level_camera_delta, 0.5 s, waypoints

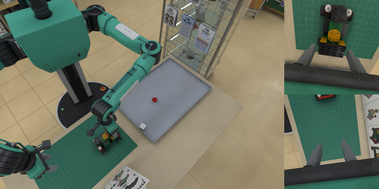R -353 749 164, 20 97 17, 68 -1 -74, 46. L -153 858 348, 0 100 0, -67 0 74, 76. Base. Camera 963, 1 84 55, 100 -1 0

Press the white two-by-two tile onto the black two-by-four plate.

R500500500500500500500 L507482502500499500500 B500500500
